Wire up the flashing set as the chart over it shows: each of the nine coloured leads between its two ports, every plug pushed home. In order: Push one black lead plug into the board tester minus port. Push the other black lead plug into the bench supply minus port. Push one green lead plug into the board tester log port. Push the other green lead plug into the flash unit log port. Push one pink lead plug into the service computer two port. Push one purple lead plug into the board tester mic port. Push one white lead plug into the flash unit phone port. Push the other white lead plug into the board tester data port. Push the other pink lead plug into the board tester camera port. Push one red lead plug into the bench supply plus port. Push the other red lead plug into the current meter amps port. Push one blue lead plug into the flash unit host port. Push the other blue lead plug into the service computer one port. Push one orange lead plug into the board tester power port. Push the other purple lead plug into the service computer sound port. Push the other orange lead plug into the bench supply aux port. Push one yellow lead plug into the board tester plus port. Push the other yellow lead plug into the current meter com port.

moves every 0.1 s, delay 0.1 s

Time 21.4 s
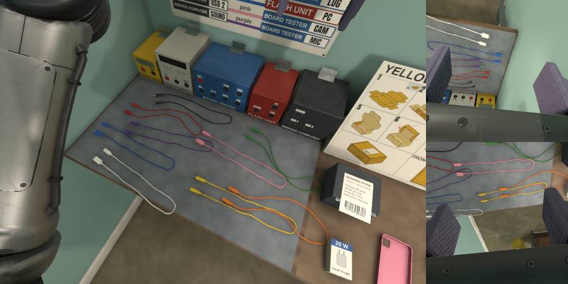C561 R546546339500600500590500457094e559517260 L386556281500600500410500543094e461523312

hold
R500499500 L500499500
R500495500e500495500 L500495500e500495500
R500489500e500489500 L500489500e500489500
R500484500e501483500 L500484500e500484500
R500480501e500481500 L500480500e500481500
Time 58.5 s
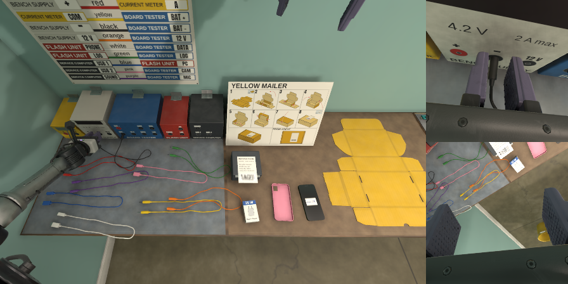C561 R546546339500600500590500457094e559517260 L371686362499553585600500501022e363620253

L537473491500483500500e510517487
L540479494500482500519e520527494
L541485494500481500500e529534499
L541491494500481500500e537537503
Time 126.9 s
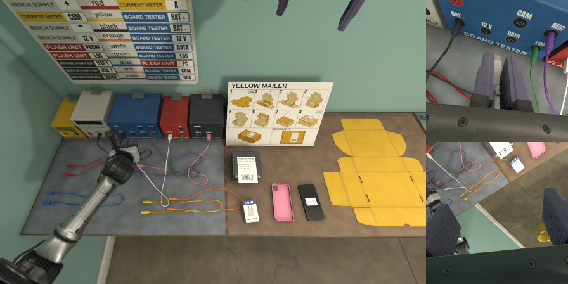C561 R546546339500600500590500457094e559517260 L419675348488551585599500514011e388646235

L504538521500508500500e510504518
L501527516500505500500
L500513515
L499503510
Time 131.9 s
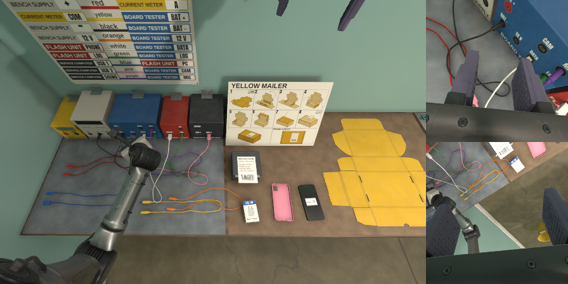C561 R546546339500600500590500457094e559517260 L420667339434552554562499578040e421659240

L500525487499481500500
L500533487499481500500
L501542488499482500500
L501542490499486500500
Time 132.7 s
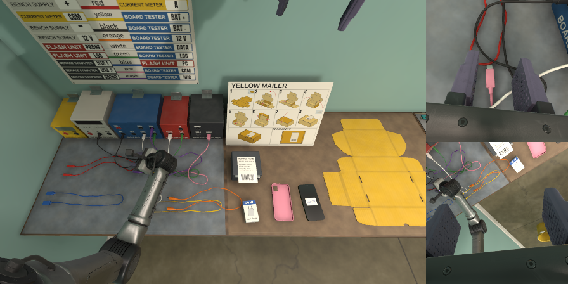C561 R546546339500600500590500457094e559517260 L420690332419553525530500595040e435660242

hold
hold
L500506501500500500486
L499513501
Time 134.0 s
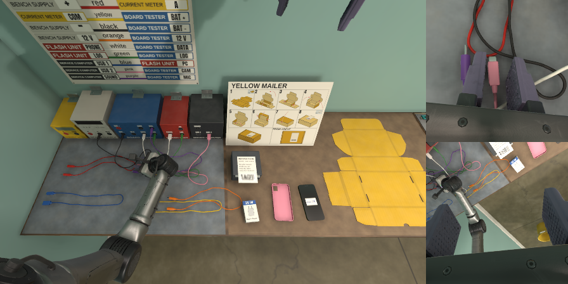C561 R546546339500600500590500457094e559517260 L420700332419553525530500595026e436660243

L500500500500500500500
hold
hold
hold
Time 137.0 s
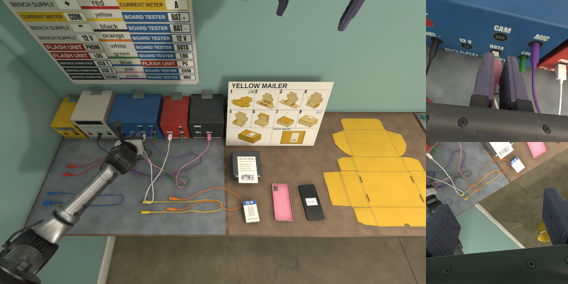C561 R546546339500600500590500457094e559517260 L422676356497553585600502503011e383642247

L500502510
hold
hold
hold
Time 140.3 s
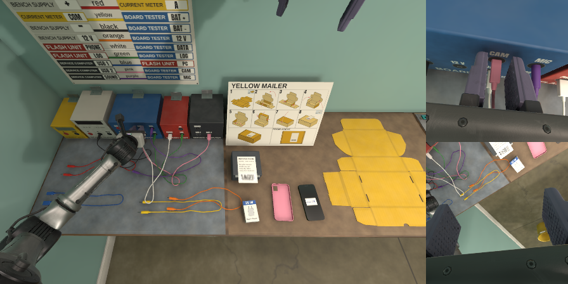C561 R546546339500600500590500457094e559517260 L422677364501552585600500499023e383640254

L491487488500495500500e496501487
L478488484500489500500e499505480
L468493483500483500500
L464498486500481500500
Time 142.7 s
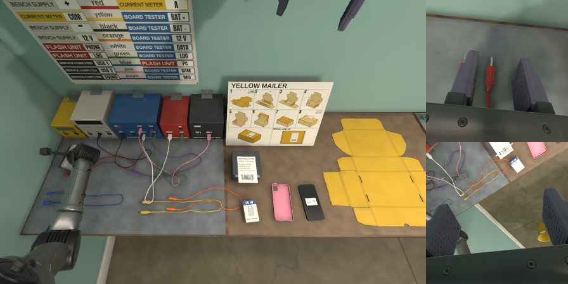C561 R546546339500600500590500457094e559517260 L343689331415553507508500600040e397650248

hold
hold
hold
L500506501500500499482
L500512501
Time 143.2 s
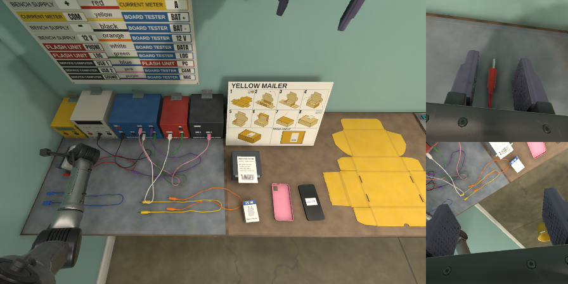C561 R546546339500600500590500457094e559517260 L342690331415553506507500600040e397649250

L500517500
L500518500
L500516500
L500511500
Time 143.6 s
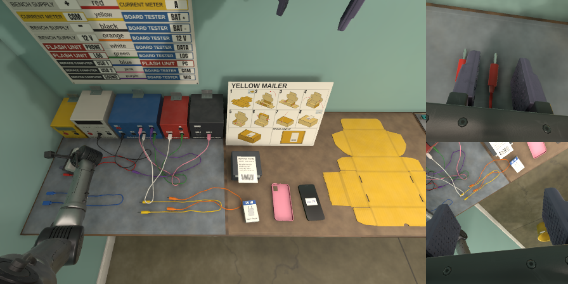C561 R546546339500600500590500457094e559517260 L342697331415553506507500600033e398649252

L500506500
hold
hold
L500500500500501500478
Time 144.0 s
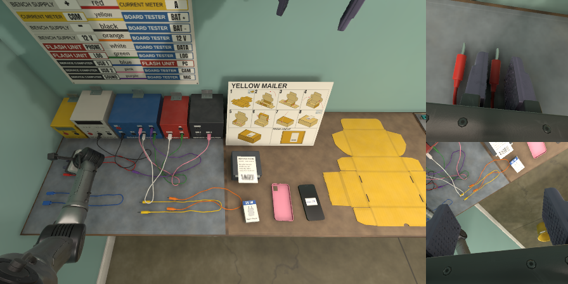C561 R546546339500600500590500457094e559517260 L342700331416553506507500600022e399649253

hold
L500500500500500500500
hold
hold
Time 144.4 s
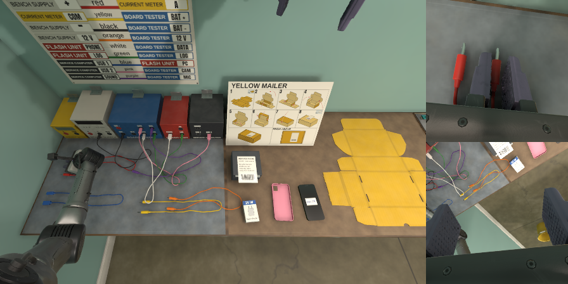C561 R546546339500600500590500457094e559517260 L342700331416553506507500600011e399649252

hold
hold
hold
L500492500e502501497
L501484501500502500500
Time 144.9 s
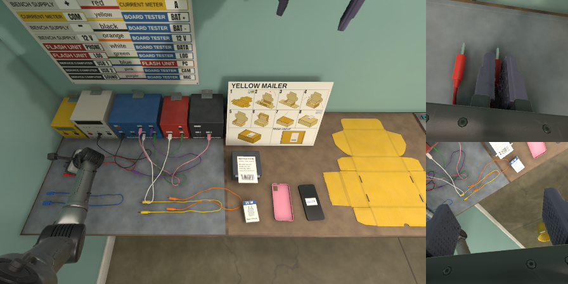C561 R546546339500600500590500457094e559517260 L342700331416553506507500600009e399649252

L502477504500508500500
L503474507500514500500
L504476508500518500500
L505482509500519500500
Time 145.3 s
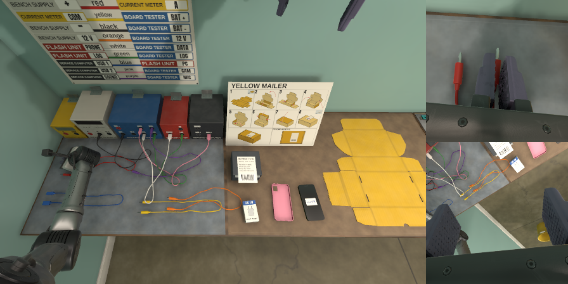C561 R546546339500600500590500457094e559517260 L343691333417553515518500598009e396649247

L506487510500519500500
L506490510500519500500
L507494509500519500500
L507496509500519500500
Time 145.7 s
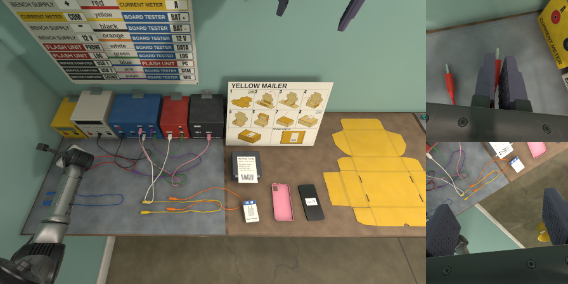C561 R546546339500600500590500457094e559517260 L345685337424553537544500590009e388646239

L508499510500519500500
L507500510500519500500
L508500510500519499500e483487492
L508500509500520499500
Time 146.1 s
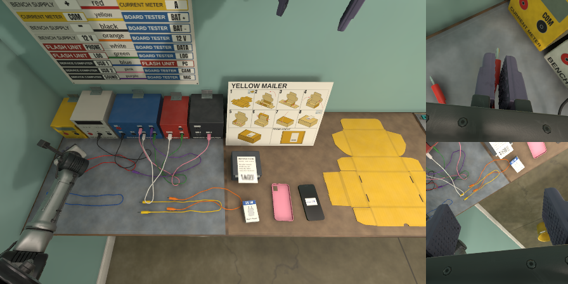C561 R546546339500600500590500457094e559517260 L348684341437553557567501574009e381641235

L508501509500520500500
L507500509500519500500
L508500509500519500500
L509500509500519500500
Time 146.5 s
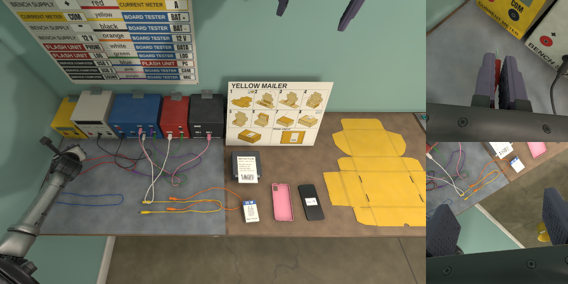C561 R546546339500600500590500457094e559517260 L352684345456553572585501552009e373635233

L509501509500519500500
L509501509500519499500
L508501509500519499500
L508503510500519500500
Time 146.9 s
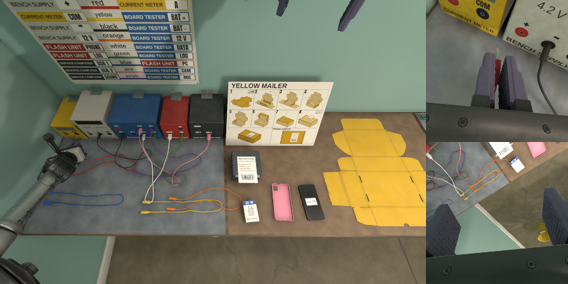C561 R546546339500600500590500457094e559517260 L356684348477553581596500527009e365626236

L507511513500516500500
L505517517500513500500
L503513518500508500500
L500505516
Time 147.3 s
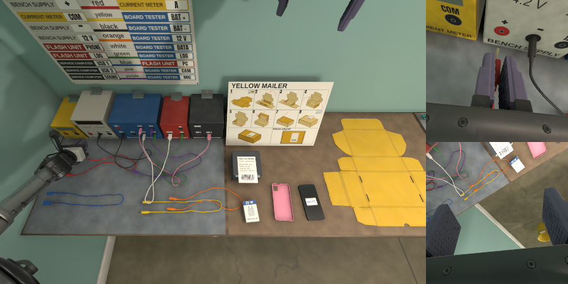C561 R546546339500600500590500457094e559517260 L359689354497553585600500503009e362620246

L499501509
hold
hold
hold
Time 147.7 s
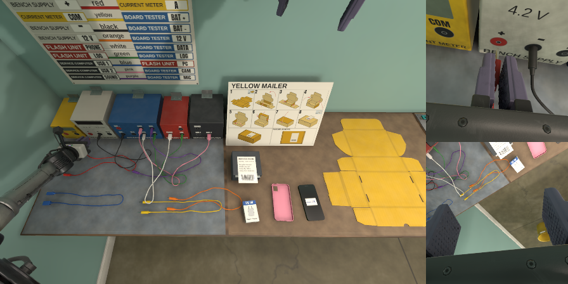C561 R546546339500600500590500457094e559517260 L358690358500553585600500500009e363620251

hold
L500500503
L500501506
L500500508499501500500
L500499508
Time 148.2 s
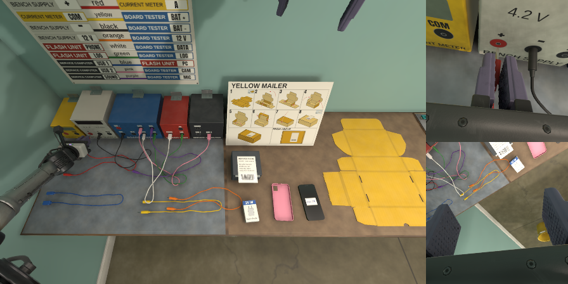C561 R546546339500600500590500457094e559517260 L358690359499553585600500501009e363620252

L500498509
L501498510
L501497513
L501496515
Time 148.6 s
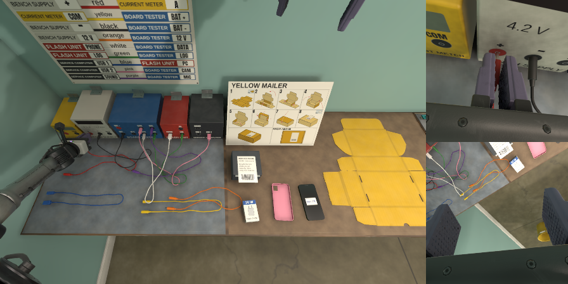C561 R546546339500600500590500457094e559517260 L358690363500555584600500500009e363618258

L500495515
L500494516
L500494515
L500494512
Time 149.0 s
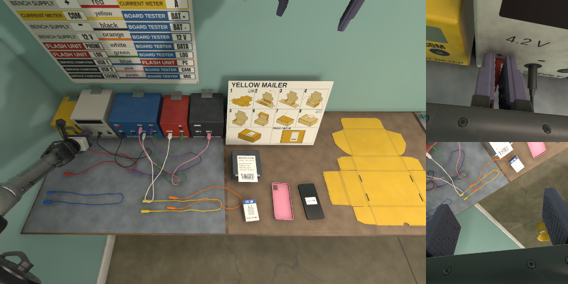C561 R546547339500600500590500457094e559517260 L358690365500556583600500500009e363617261

L500495509
L500497505
L500499501
L501500498
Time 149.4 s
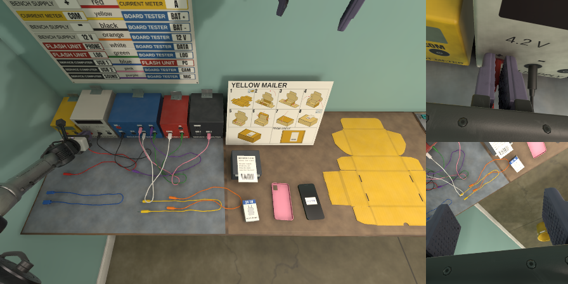C561 R546546339500600500590500457094e559517260 L358690365500556583600500500009e363617260

L501500498
hold
hold
L501500498500500499513
hold
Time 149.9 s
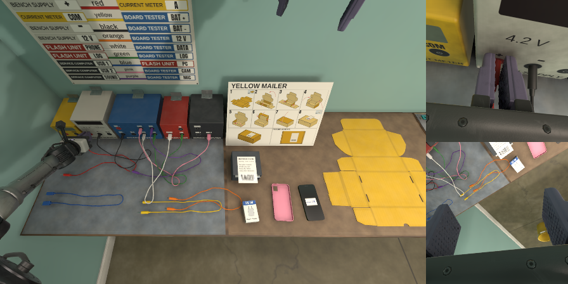C561 R546546339500600500590500457094e559517260 L358690365500554584600500500009e364619258

L501500498500500500500
hold
hold
hold
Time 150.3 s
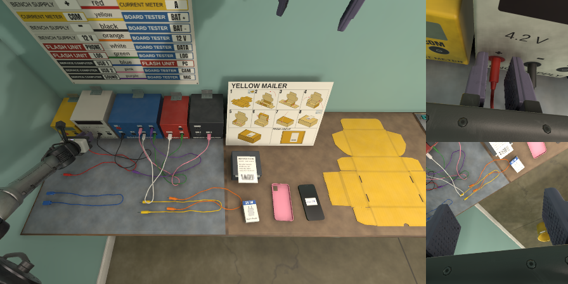C561 R546546339500600500590500457094e559517260 L359690364500554584600500500022e364619258

L500497497
L499491492500499500500
L498487487500495500518
L495487482500488500500
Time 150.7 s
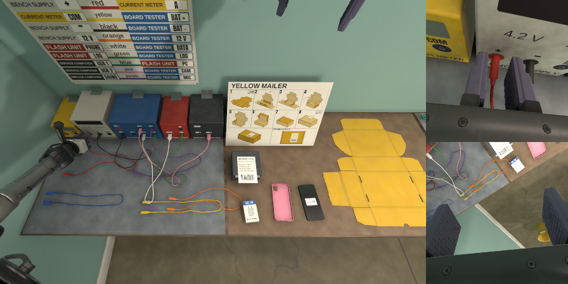C561 R546546339500600500590500457094e559517260 L358687362499554584600500501022e363618256

L493490479500483500500e503515467
L491494480500481500500
L491497482500481500500
L491498484501481500500
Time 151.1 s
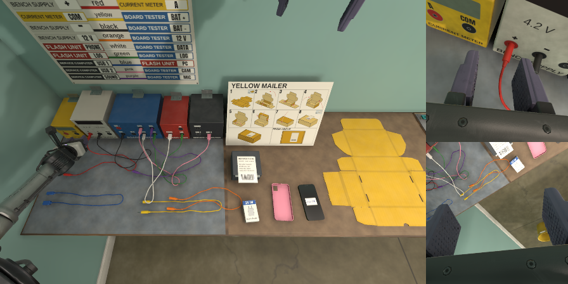C561 R546546339500600500590500457094e559517260 L355684354479554581597500525040e363622244

L491499483501481500500
L491500483500481501500
L492500483500480501500
L492499483500480500500
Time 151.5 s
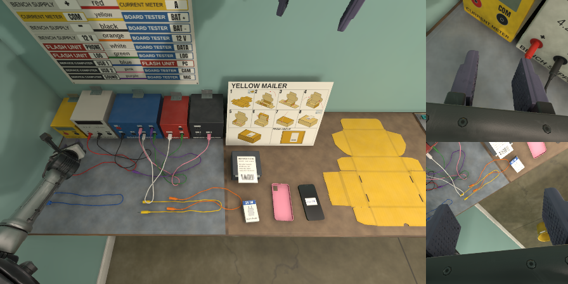C561 R546546339500600500590500457094e559517260 L351683347457554572586501551040e370631236

L492499482500481500500e521520492
L492499483500481501500e521519495
L493500483500481500500e520517498
L493500483501481500500e519514500
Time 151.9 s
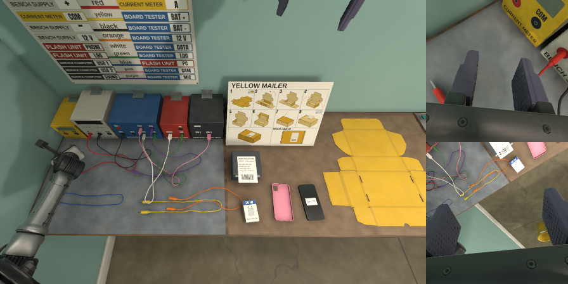C561 R546546339500600500590500457094e559517260 L348683339438554557568501573040e378639233

L492501482500480501500
L493504481500480501500
L493505482500481500500
L493507482500481500500
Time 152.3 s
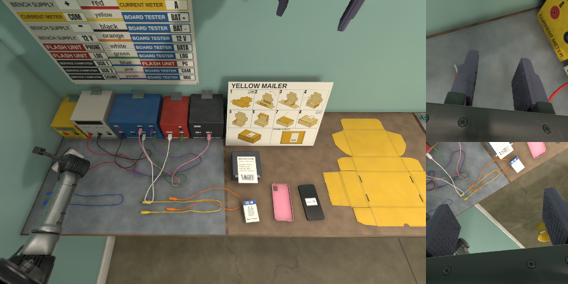C561 R546546339500600500590500457094e559517260 L345684330423553536542500591040e387646234

L493508482500481500500
L494510483500481501500
L495511484500482501500
L496511487500485500500
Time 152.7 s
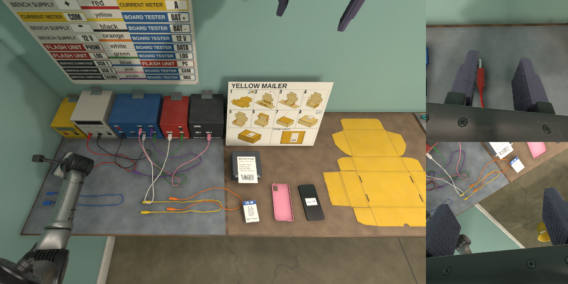C561 R546546339500600500590500457094e559517260 L342688324417553516519500598040e392649236

L498508491500490500500
L499504496500495500500
L500501499
hold
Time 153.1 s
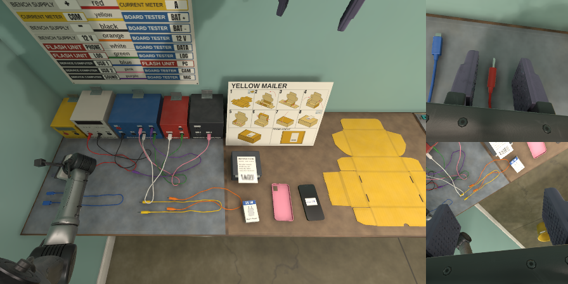C561 R546546339500600500590500457094e559517260 L342690321415553506507500600040e396650239

hold
L499506500500500500482
L499512500
L499517500
L499518501500501500500
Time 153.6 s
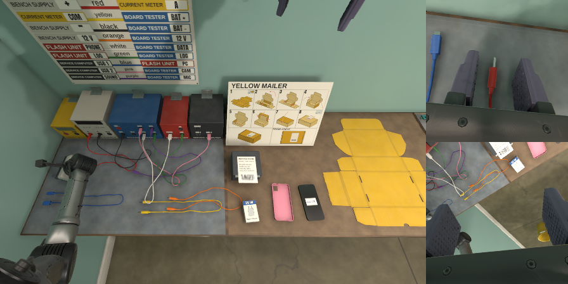C561 R546546339500600500590500457094e559517260 L341693321415553506506500600038e396651240

L500516501
L500512500
L500507500
hold
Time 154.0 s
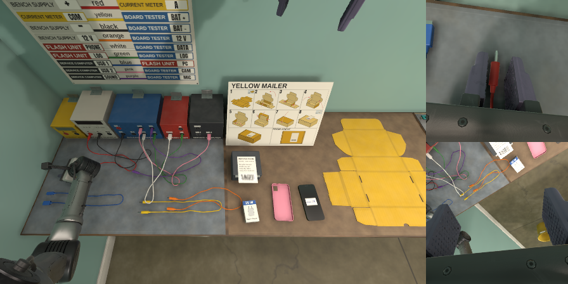C561 R546546339500600500590500457094e559517260 L341700321415553506507500600022e397651242

L500500500
L500500500500500500478
hold
hold
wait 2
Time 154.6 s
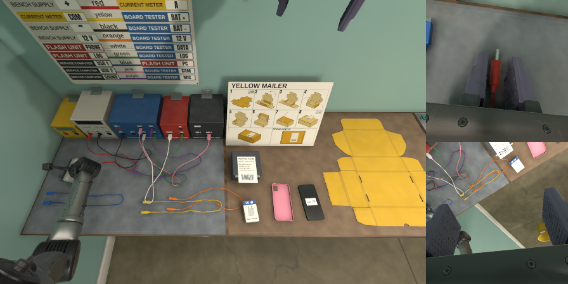C561 R546546339500600500590500457094e559517260 L341700321415553506507500600022e397651242

hold
hold
hold
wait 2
L500492500
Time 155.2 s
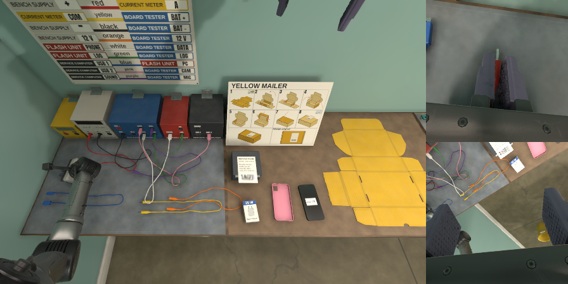C561 R546546339500600500590500457094e559517260 L341700321415553506507500600010e397651242

L499483502500502500500
L497476506500508500500
L495473510500515500500
L494476512500518500500e481491483
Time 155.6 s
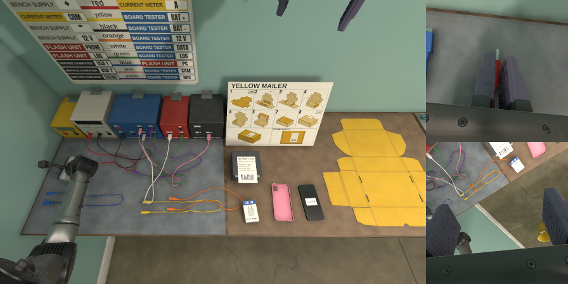C561 R546546339500600500590500457094e559517260 L341694322416553510512500599010e395650239

L494482513500519500500e481490486
L495488514500519500500
L495490514500519500500
L494493514500519500500
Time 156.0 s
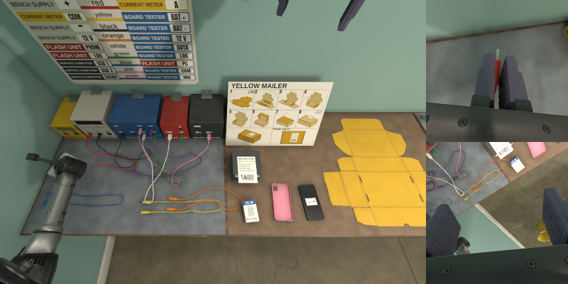C561 R546546339500600500590500457094e559517260 L338686328421553532538500592010e386645233

L494496515500519500500
L494499515500519500500
L494500515500519499500
L495500514500519499500
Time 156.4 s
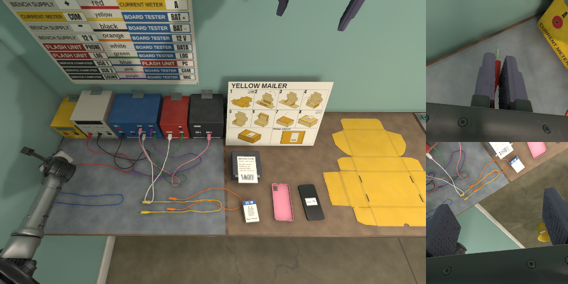C561 R546546339500600500590500457094e559517260 L336684334433553552562501578010e377638231

L495500514500519500500
L495501514500520500500
L495501514500520500500
L494500514500519500500
